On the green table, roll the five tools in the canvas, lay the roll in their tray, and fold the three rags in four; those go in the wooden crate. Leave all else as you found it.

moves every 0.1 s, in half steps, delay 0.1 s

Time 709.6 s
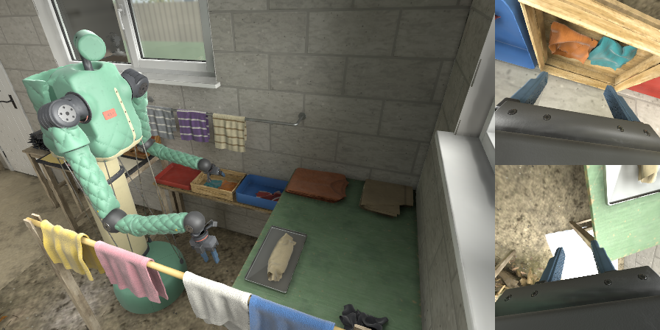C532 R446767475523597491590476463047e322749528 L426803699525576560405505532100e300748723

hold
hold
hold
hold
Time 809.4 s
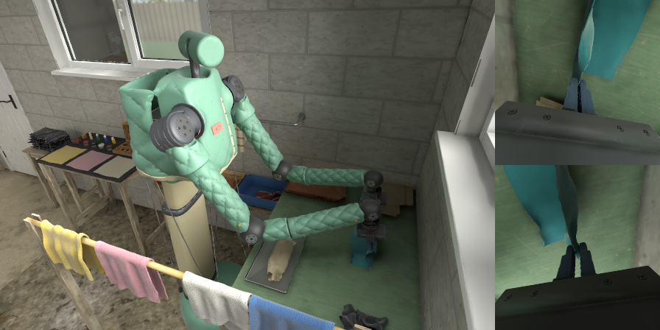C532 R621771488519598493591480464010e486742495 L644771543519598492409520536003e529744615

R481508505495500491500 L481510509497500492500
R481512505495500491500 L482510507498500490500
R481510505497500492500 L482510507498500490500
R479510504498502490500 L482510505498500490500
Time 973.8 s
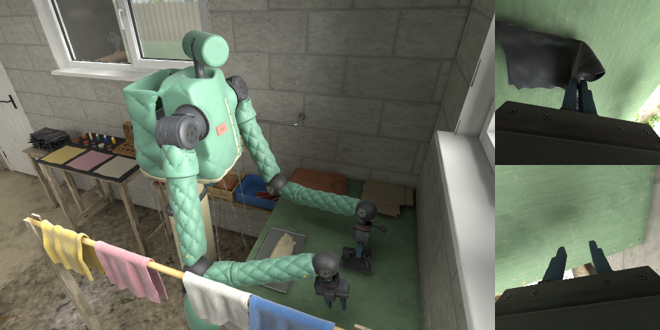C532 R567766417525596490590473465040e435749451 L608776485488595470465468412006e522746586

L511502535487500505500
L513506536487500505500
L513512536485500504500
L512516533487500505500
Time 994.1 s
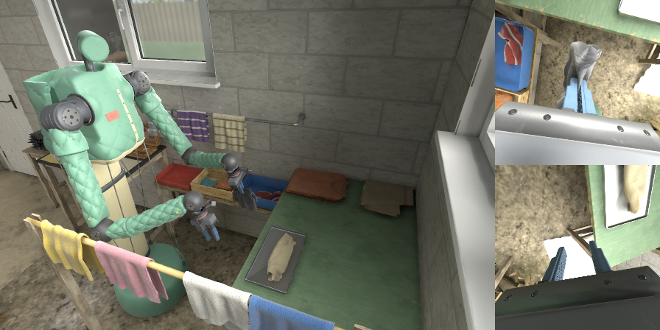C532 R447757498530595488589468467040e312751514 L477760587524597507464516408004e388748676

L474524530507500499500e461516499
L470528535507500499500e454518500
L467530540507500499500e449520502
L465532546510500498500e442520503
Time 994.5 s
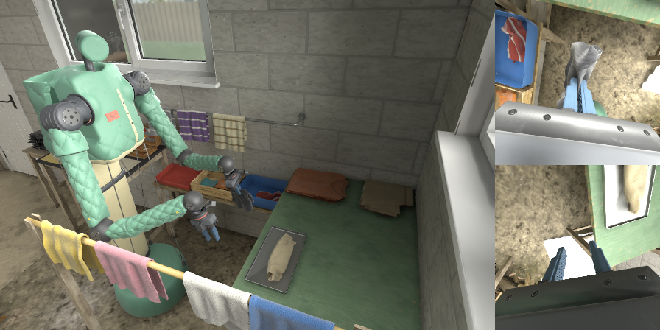C532 R446757498530595488589468467040e312751514 L472765593525596511464520409004e380751676

L462534553510500498500e437520504
L459534559509500499500e432520506
L459536565509498499500e427520508
L456534568512498498500e424516509
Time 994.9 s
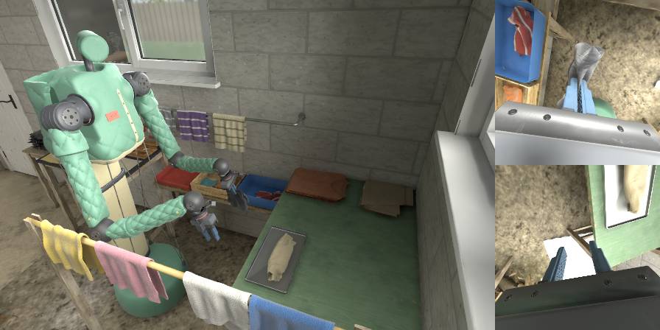C532 R446757498530595488589468467040e313751514 L464773604525595517464525410004e365756679

L453534573512498498500e420514509
L451534579512498498500e415512511
L449532583512496498500e412508512
L448528586512496498500e410504511
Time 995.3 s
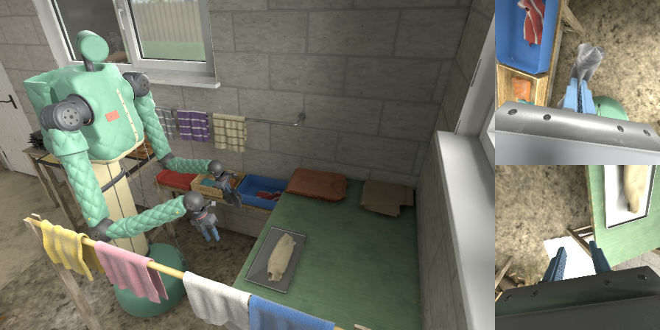C532 R446757498530595488589468467040e313751514 L454781621526593525466533412004e342759683

L445528592512498498500e408502512
L443526591512498498500e408500512
L439522596512498498500e403496513
L439518596512498498500e406490512
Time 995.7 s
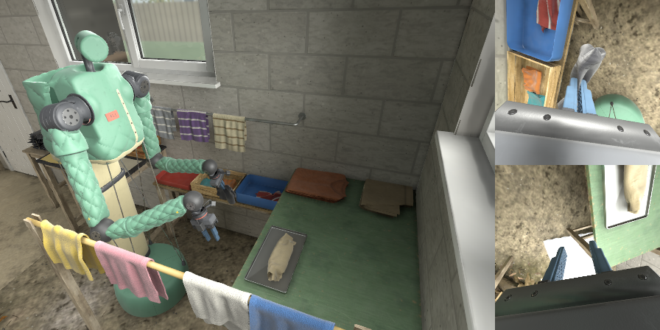C532 R446757498530595488589468467040e313751514 L444786638526591531468539414004e326759686

L438516598511498500500e408486511
L437512595509498499500e409484509
L438508593509498499500e414482509
L436506592510498498500e414478509
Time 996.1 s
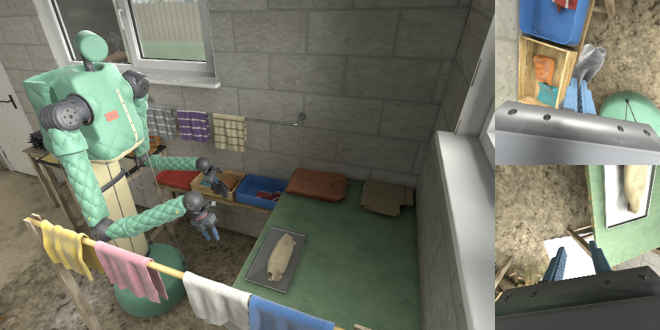C532 R446757498530595488589468467040e313751514 L431789658526589537469544416004e305756689

L440502589510498498500e418474508
L441498586509500499500e425474507
L443494582509500499500e430474507
L445492577509500499500e435474505
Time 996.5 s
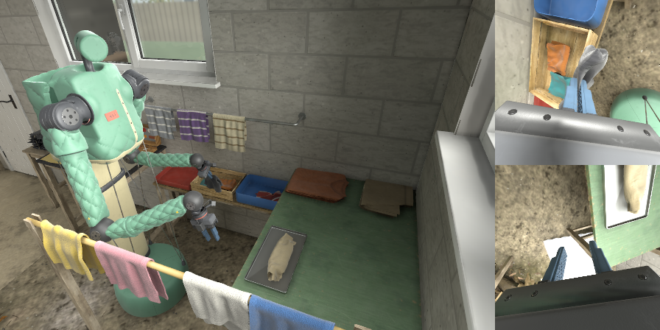C532 R446757498530595488589468467040e313751514 L419790676526587543469549419004e287751691

L448490569507500499500e443474506
L453490563506500501500e447474506
L456490557506500501500e455476504
L463488551e460478502
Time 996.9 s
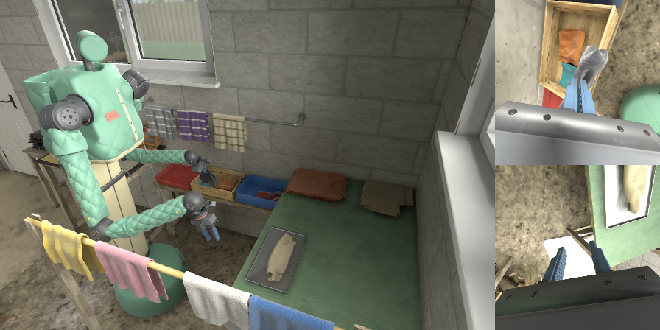C532 R446757498530595488589468467040e313751514 L409788690527584546469553421004e273745693

L467490542504500500500e466482503
R497496501 L472490534504500500500e475486502
L478492530e480488502
L484494522503500499500e487492501
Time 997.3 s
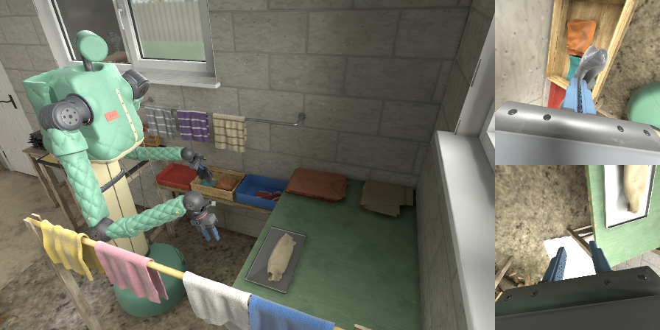C532 R446757498530595488589468467040e313751514 L402787698527583549469555422004e264740694

L491494511
L495496507
hold
hold
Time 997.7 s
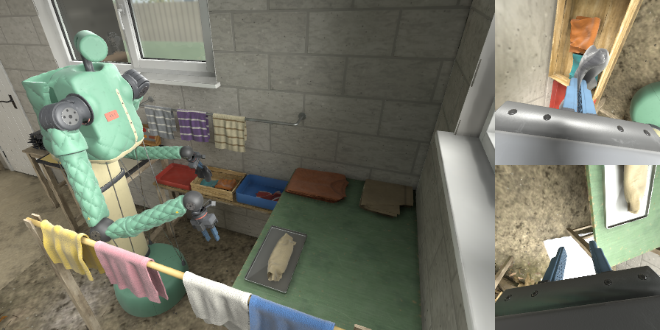C532 R446757498530595488589468467040e313751514 L401786701527583549470556423004e262738695

hold
hold
hold
hold
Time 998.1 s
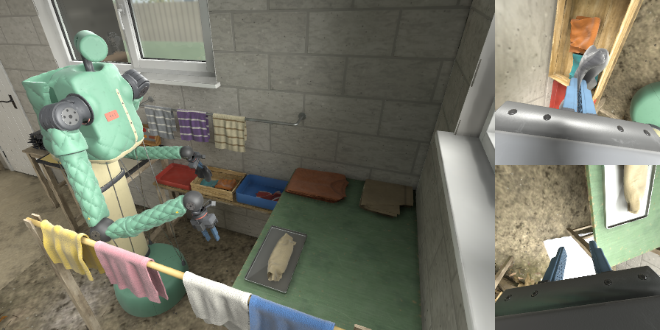C532 R446757498530595488589468467040e313751514 L401786701527583549470556423004e262738695

hold
hold
L497510523504498500500
L496522544512498498500
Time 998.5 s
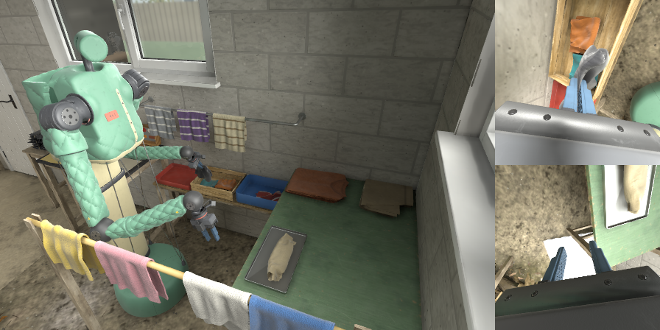C532 R446757498530595488589468467040e313751514 L401786701527583549470556423004e262738695

L495528557513498499500
L496526555513498499500
L499526554513496499500
L500524550512496498500
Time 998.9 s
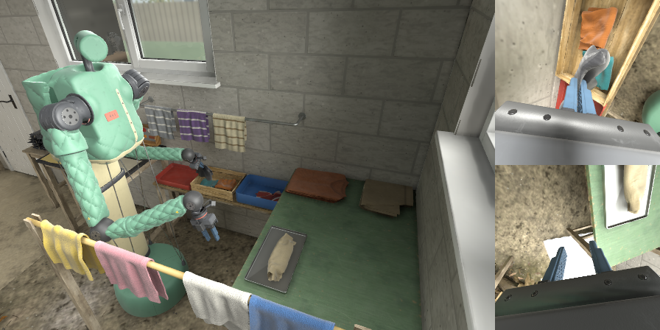C532 R446757498530595488589468467040e313751514 L401793713526577558472564428004e262738698

L500524550513496499500
L501522548513498499500
L504520545
L506520546505500498500
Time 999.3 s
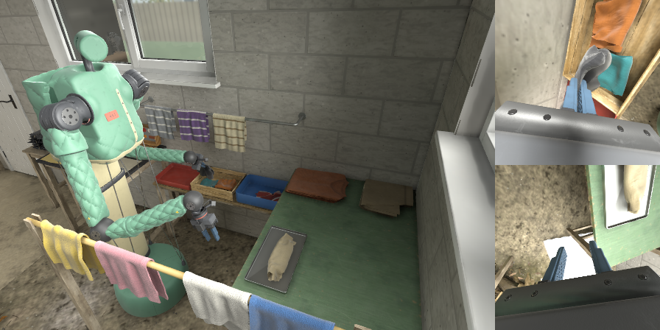C532 R446757498530595488589468467040e313751514 L401798723525572565473569433004e264738701

L508520547
L508520547503500499500
L508518543503500499500
L508518543503500497500e516502524
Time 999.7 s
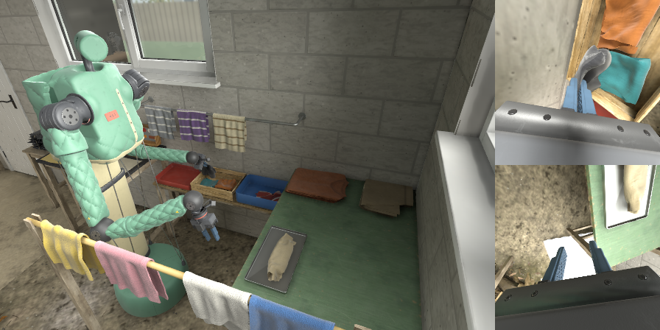C532 R446757498530595488589468467040e313751514 L403803733526570566474571435004e266738705

L509518541503500497500
L509518541
L507516534503500499500
L507516529
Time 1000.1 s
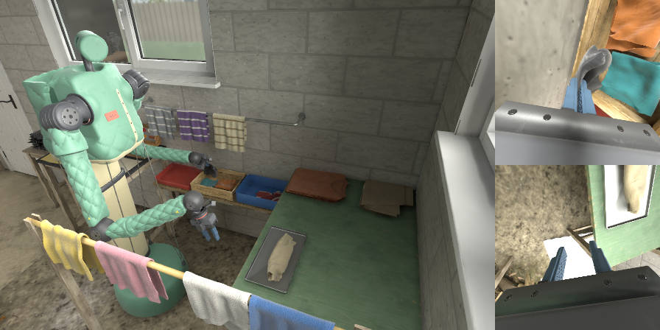C532 R446757498530595488589468467040e313751513 L405807741526569567475572436004e269738710

L507514525
L508514523
L507514520
L507514520
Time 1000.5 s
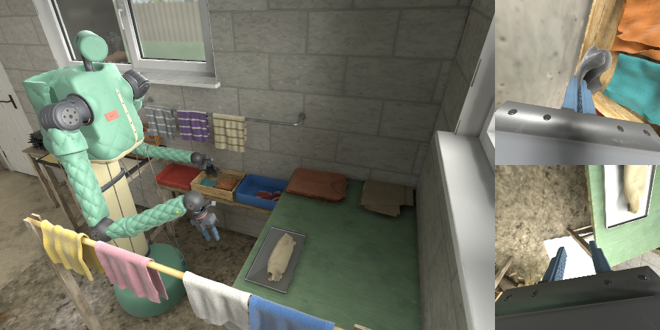C532 R446757498530595488589468467040e313751513 L407811746526569568475573436004e271739712

L507512520497500501500
L505512519
L504514517
L502514512
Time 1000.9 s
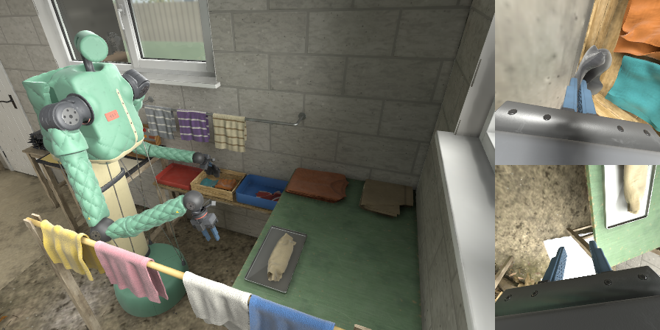C532 R446757498530595488589468467040e313751514 L409814750526570567475572435004e274739714

L501508507500500500500
hold
hold
hold
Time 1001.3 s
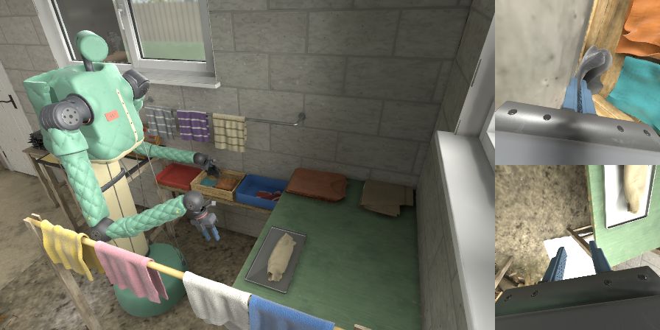C532 R446757498530595488589468467040e313751514 L409815751526570567474571435004e274740714

hold
L499496497
hold
L499496497
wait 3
L497504501498500499500
L499512502497500501500
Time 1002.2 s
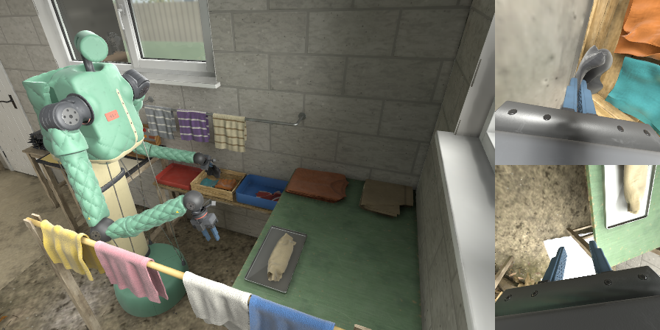C532 R446757498530595488589468467040e313751514 L409815750526570566474571435004e274740714

L497520497492500503500
L496524489487500505500
L491526485484500506500
L491522481485500504500
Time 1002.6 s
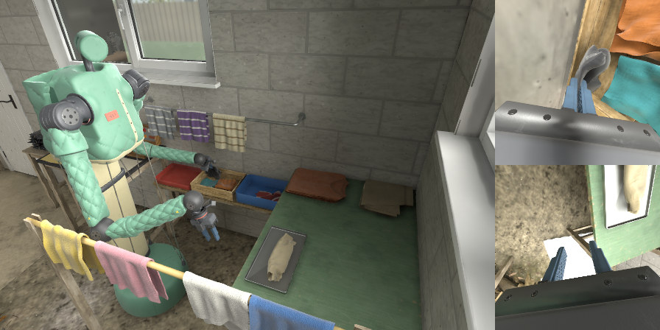C532 R446757498530595488589468467040e313751514 L409819750524574562473567431004e276740714

L490520478485500504500
L490516478484500506500
L489514476483500508500
L489512476484502506500
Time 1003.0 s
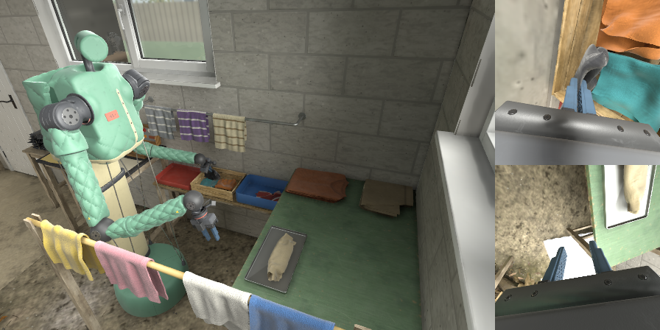C532 R446757498530595488589468467040e313751514 L407824746521582554471558424004e276740715

L490514474482500505500
L489514476482500505500
L490514474482500507500
L488514473482500507500
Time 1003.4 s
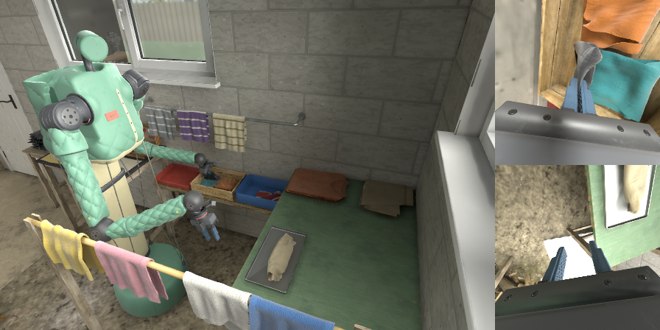C532 R446757498530595488589468467040e313751514 L405828740517588544468547418004e276740716

L488514471480500507500
L486516472479500508500
L488514473479500508500
L490514474482500507500
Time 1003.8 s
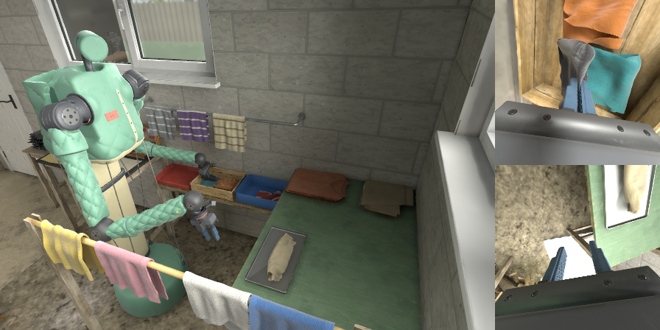C532 R446757498530595488589468467040e313751514 L403832734511595529465531412004e277740717

L489512476484500506500
L490512478484500506500
L489512480485500504500
L491512481487500505500
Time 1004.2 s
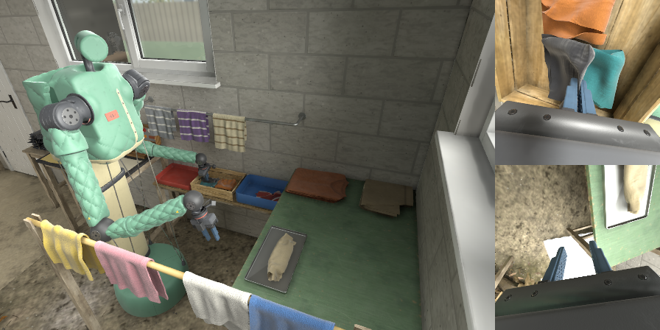C532 R446757498530595488589468467040e313751514 L401835730507598519464521409004e278740718

L491510481487500505500
L493508482485500504500
L492510483485500504500
L493508486487500505500
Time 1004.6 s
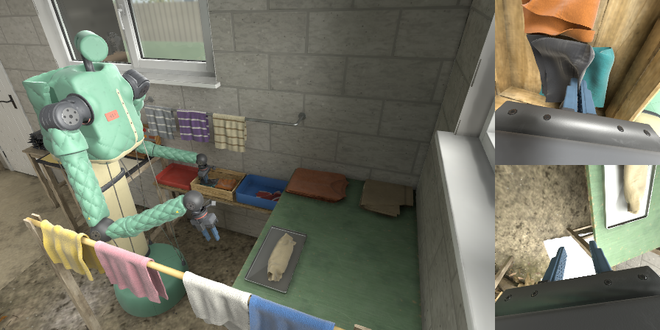C532 R446757498530595488589468467040e313751514 L400838726504600508464509407004e279740718

L495504491491500505500
hold
hold
hold
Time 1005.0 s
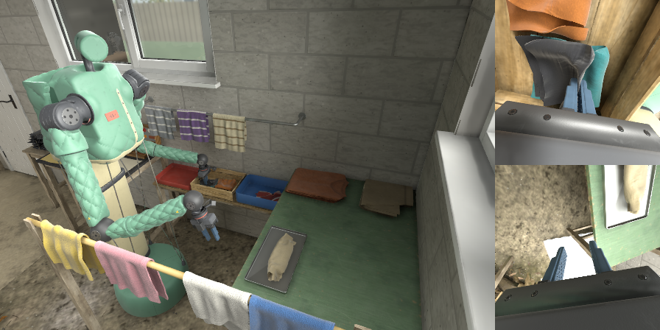C532 R446757498530595488589468467040e313751514 L399839724501600503463503407004e280740719

L495498496500500500540
L494500493498500499540
L495500491498500499540
L497498492497500501534
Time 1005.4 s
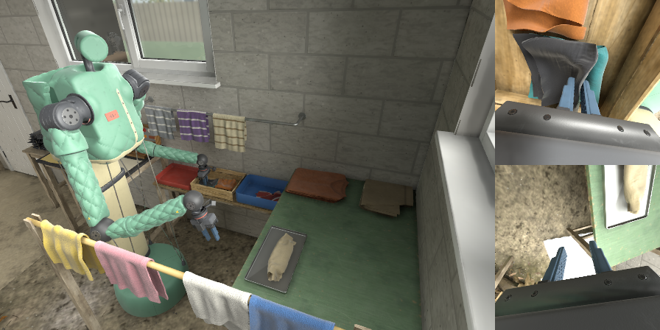C532 R446757498530595488589468467040e313751514 L398839723501600502463503407034e280740718

L497496492497500501500
L496498494497500501500
L496498494
hold
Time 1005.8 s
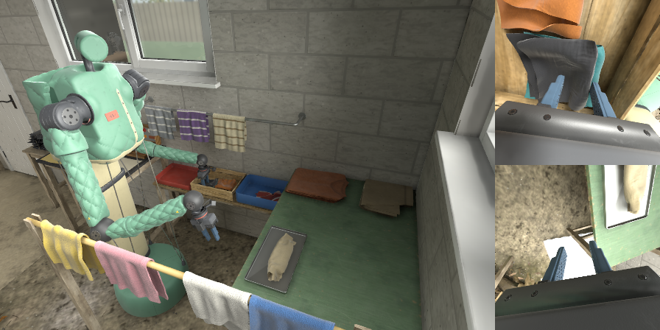C532 R446757498530595488589468467040e313751514 L398839722500600501463501407046e280740718

L497494497
L497492497
L497488497503500499500
L498484499
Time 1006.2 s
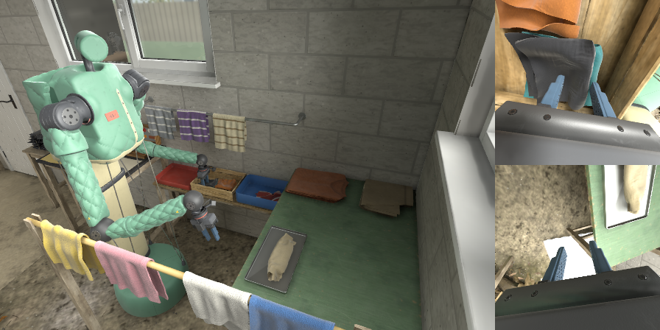C532 R446757498530595488589468467040e313751514 L398839721500600501463501407046e279740718

L496478498503500499500
L496476498503500499500
L499474497503500499500
L499474497503500499500
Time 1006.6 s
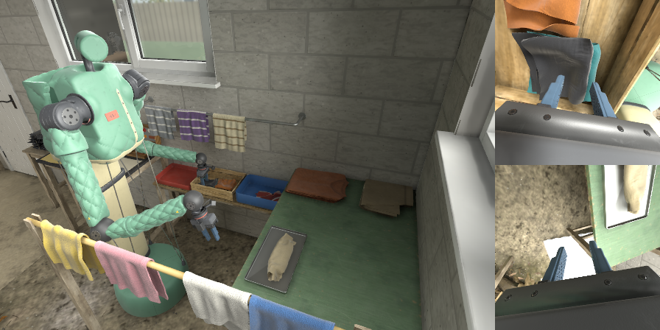C532 R446757498530595488589468467040e313751514 L398835721501600503463503407046e278739718

L498474499503500499500
L498472499503500497500
L499472502513500495500
L501472503524500491500
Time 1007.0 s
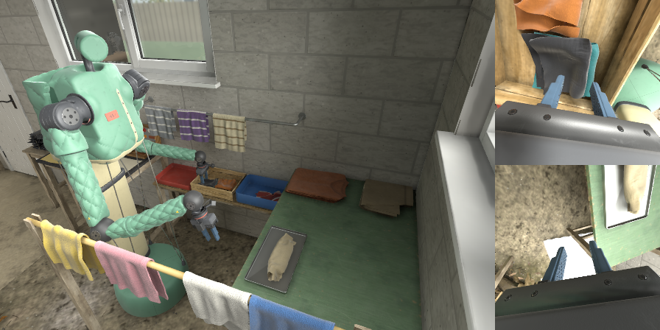C532 R446757498530595488589468467040e313751514 L398829721502600506464506407046e276738719

L501468503529500488500
L501464503529500488500
L501464503529500488500
L503466503526500490500
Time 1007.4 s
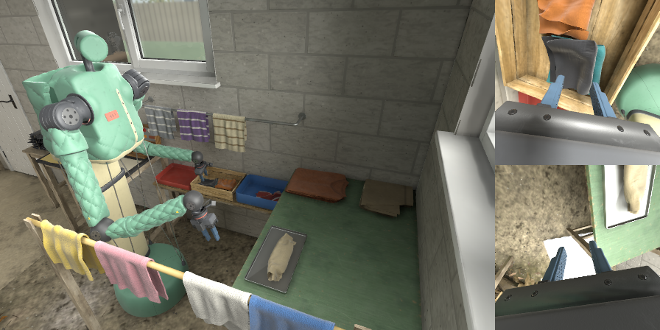C532 R446757498530595488589468467040e313751514 L398822722511595528465530411046e271737715

L501476503517500492500
hold
hold
hold
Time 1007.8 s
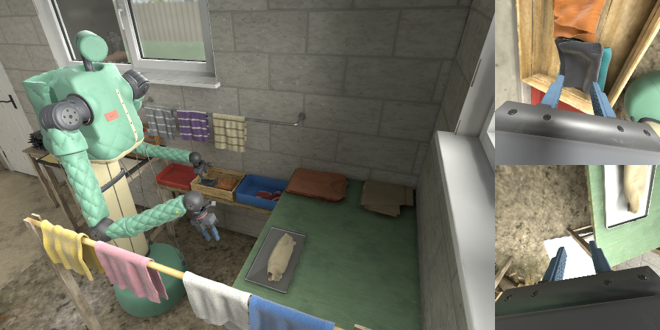C532 R446757498530595488589468467040e313751513 L399820722514593535466537414046e269737713

hold
hold
L498500499
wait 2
L499498502
hold
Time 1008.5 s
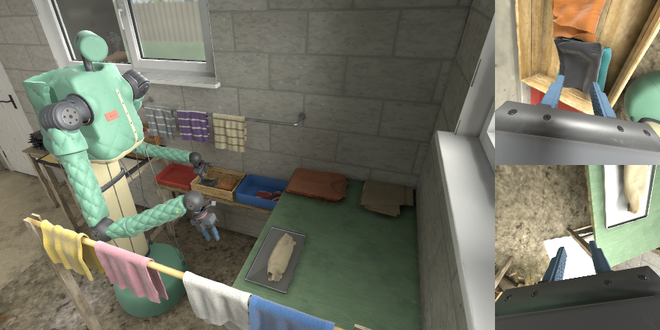C532 R446757498530595488589468467040e313751513 L399820722514593535466537414046e269737713

hold
L498498499502502501500
L499496497503506503500e505504493
L500494496505514504500e505506489
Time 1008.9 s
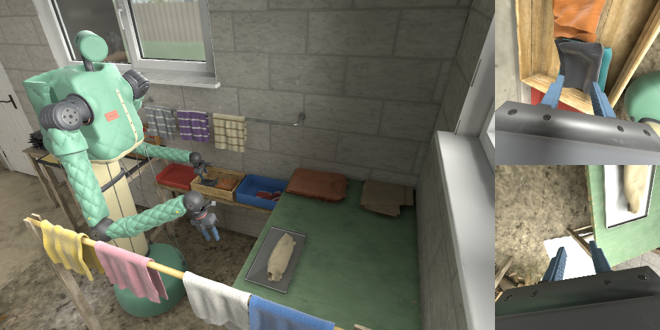C532 R446757498530595488589468467040e313751513 L399820722514593535466538414046e269737713

L501492492508522508500e504506486
L502492490510530511500e504508486
L503488488512534512500e503508484
L503488488514540513500e502508481
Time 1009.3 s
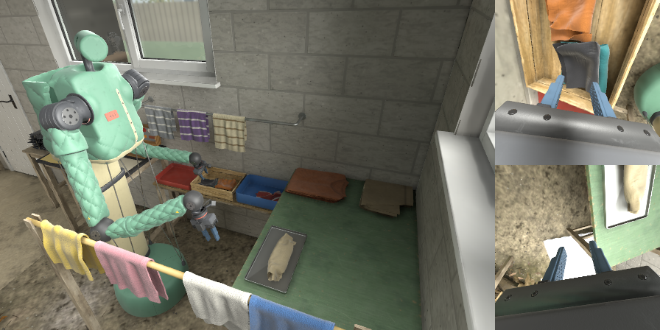C532 R446757498530595488589468467040e313751514 L399819721514592537451539422046e270738711

L504486485517544516500e503508477
L507484483518550519500e504510476
L507482483519550521500e504510476
L507482483520552524500e503510473
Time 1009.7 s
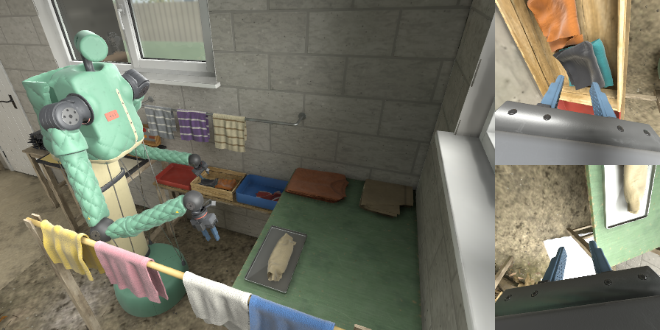C532 R446757498530595488589468467040e313751514 L401816718517588544422539451046e269740706

L505480483520552524500e503510473
L505480483522552525500e501510472
L507480483523548523500e502510475
L507480483521544522500e504508476
